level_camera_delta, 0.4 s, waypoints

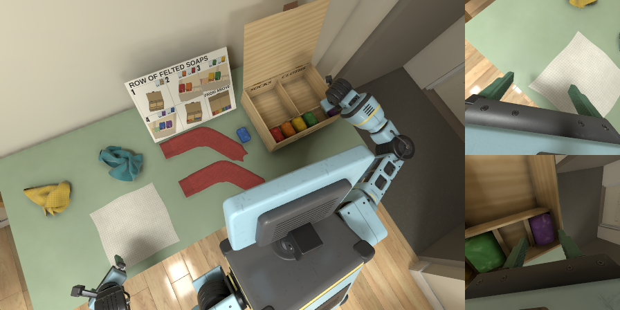R 553 922 538, 38 90 19, 79 -43 43, 61. L -336 930 -145, -44 86 26, 51 0 86, 110. Base. Camera 1868, 10 95 30, 99 -10 0

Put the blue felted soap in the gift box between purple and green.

R492478496500500501500 L500500499 B500500500
